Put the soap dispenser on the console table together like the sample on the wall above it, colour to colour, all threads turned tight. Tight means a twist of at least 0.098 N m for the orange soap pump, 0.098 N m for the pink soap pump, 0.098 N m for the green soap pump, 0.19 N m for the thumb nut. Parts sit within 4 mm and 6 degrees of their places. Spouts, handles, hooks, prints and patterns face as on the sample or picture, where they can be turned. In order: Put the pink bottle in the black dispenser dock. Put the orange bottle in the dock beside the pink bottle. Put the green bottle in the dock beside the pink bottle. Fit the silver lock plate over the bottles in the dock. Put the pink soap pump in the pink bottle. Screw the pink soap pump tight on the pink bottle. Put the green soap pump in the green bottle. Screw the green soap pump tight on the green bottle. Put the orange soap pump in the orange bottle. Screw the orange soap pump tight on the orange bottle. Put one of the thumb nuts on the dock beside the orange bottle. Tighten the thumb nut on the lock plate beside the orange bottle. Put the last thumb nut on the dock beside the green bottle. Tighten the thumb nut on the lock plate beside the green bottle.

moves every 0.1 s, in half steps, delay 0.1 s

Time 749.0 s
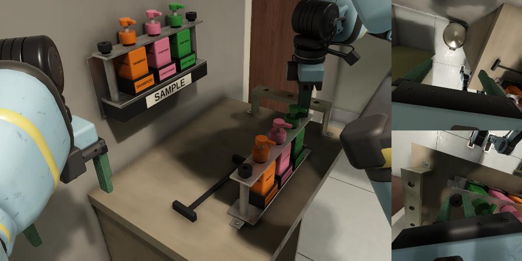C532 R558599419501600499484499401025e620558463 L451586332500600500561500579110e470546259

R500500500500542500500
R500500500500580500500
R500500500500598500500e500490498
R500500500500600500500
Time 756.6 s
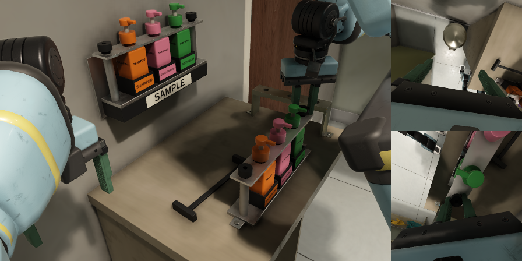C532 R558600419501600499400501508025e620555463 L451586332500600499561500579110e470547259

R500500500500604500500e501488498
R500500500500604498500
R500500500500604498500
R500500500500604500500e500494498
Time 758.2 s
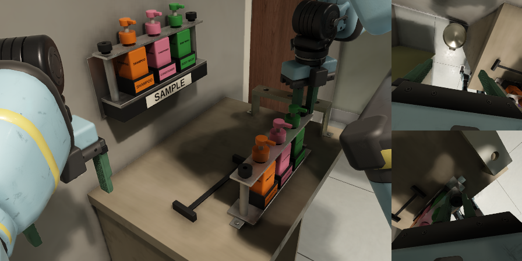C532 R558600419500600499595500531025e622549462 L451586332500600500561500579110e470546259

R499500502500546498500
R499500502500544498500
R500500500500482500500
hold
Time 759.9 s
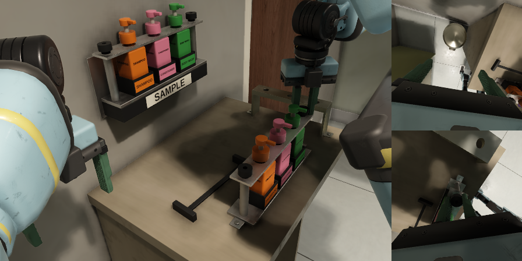C532 R558600419500600499600500502025e622549462 L451586332500600500561500579110e470546259

hold
hold
hold
hold
R500490500
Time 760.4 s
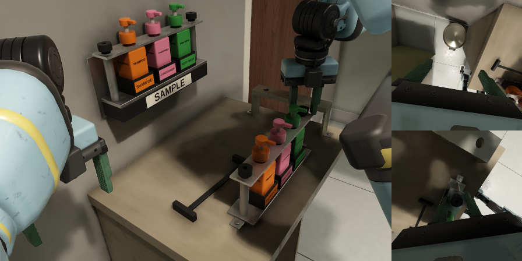C532 R558600419500600499600500501039e622549462 L451586332500600500561500579110e470546259

R500476500e503480497
R500454500
R502434500
R508418500
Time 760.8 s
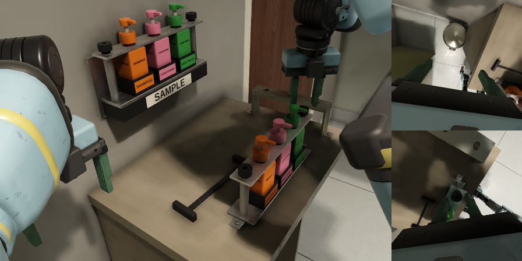C532 R558592419500600499600500501039e622545461 L451586332500600500561500579110e470546259

R517410504
R541418509
R561432514
R570448516
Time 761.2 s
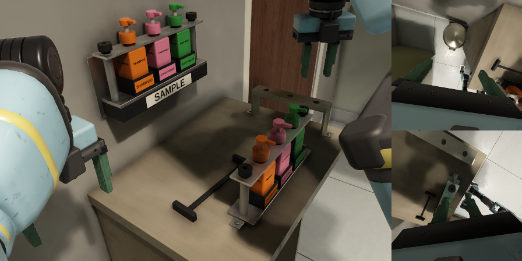C532 R564574420500600499600500501039e626539460 L451586332500600500561500579110e470546259

R563462514
R544476510
R526484506
R513492503
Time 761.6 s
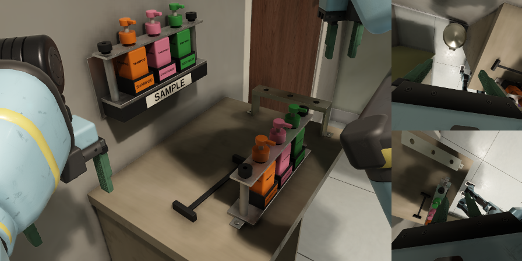C532 R576567423500600499600500501039e638539459 L451586332500600500561500579110e470546259

hold
hold
hold
hold
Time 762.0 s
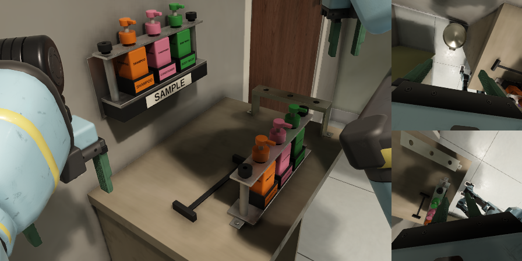C532 R577566423500600499600500501039e639540459 L451586332500600500561500579110e470546259

hold
hold
hold
hold
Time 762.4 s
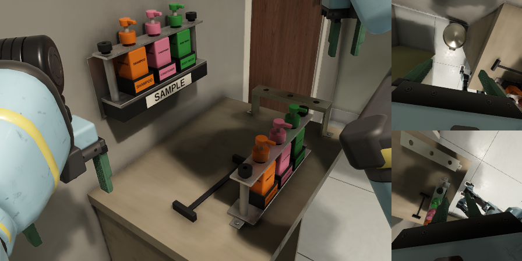C532 R577566423500600499600500501039e639539459 L451586332500600500561500579110e470546259

done
